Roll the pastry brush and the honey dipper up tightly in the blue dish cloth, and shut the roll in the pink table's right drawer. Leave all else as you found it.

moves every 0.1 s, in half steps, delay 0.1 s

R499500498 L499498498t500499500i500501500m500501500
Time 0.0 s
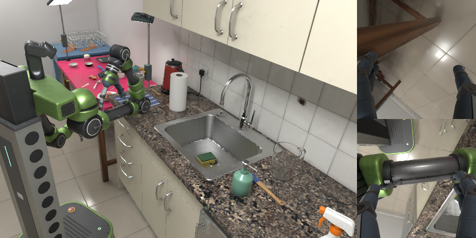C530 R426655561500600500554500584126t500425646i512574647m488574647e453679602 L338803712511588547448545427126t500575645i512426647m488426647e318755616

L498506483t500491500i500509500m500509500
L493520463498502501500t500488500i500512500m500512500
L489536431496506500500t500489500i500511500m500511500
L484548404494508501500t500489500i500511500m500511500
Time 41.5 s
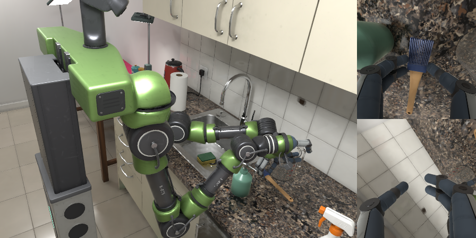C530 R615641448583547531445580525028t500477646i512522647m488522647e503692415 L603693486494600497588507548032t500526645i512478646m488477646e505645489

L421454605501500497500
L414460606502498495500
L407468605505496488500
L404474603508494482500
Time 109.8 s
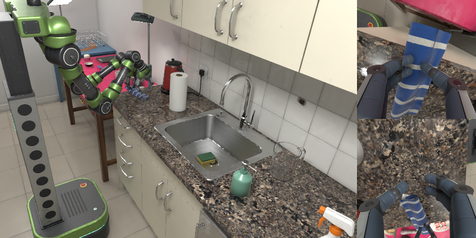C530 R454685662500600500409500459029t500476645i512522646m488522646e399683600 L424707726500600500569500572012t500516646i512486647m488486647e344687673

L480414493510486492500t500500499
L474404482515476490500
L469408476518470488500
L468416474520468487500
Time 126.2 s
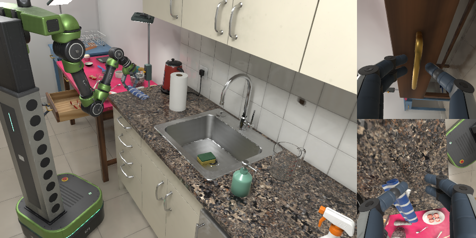C530 R431682669504600504408505460029t500476645i512522646m488522646e382696619 L250773748567501574499600500030t500524646i512477647m488477647e262698664

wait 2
L490498494t500508500i500492500m500492500
L481498490t500511500i500489500m500489500
L464494481
L454484475496500502500
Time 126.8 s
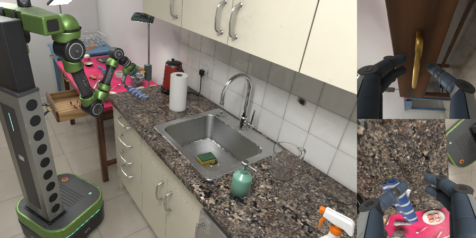C530 R431682669504600504408505460029t500476645i512522646m488522646e382696619 L249773747567500574499600500039t500529646i512473647m488473647e262698665

L457460467492502507500
L469432464486506512500
L493406463480508518500
L512390464478510521500
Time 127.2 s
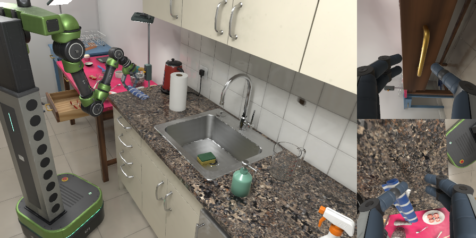C530 R431681670504600504408505460029t500476645i512522646m488522646e382696619 L242768743568505574496600496050t500534646i512467647m488467647e264698662

L537386468475510525500
L558388473476512527500
L575392475474512528500
L583394477476514527500
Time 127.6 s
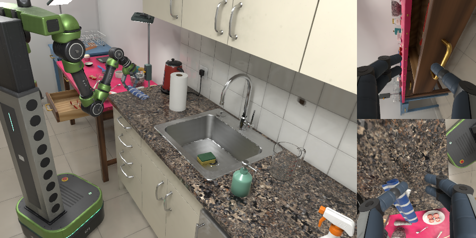C530 R431682669504600504408505460029t500476645i512522646m488522646e382696619 L246751738569524568482597483051t500534646i512467647m488467647e277699652

L589396479476514527500
L589398479477514529500
L587400480477512529500
L583404480478512526500
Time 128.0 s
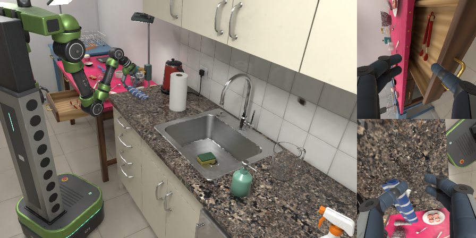C530 R431682669504600504408505460029t500476645i512522646m488522646e382696619 L260735734568545558465589472051t500534646i512467647m488467647e285697642

L568420483482510521500
L551440488485508515500
L530466493
hold
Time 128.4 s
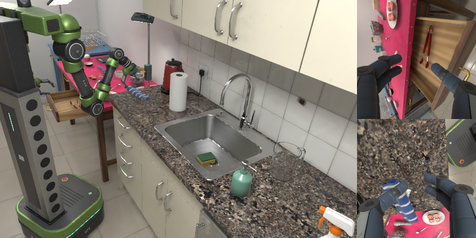C530 R431682669504600504408505460029t500476645i512522646m488522646e382696619 L272722731564560548451580464051t500534646i512467647m488467647e282696636

hold
hold
L499498498
hold
L506500506t500503500i500497500m500497500
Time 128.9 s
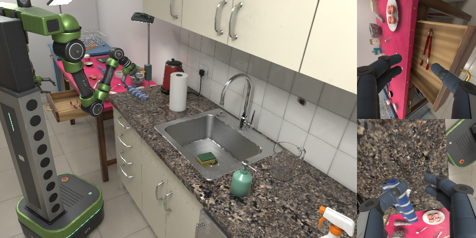C530 R431682669504600504408505460029t500476645i512522646m488522646e382696619 L273720730563562546450579463051t500534646i512467647m488467647e281696636

L517502518501500502500
L539504538
L563506561502500504500m500499500
L587506576503500505500
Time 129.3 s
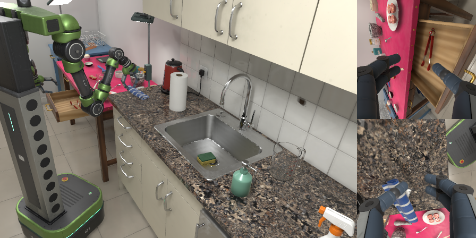C530 R431682669504600504408505460029t500476645i512522646m488522646e382696619 L277720734563562547450578464056t500537646i512464647m488464647e280697637

L604504578505500504500
L615502574
L621500564505500502500
L627496554507502501500
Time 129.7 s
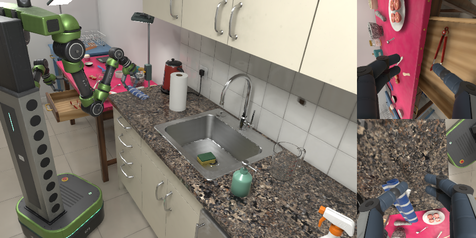C530 R431682670504600504408505460029t500476645i512522646m488522646e382696619 L294721747561563548448578465056t500537646i512464647m488464647e273698643

L633494543508502498500
L636492533508502498500
L638490523507502496500
L639488513506502494500
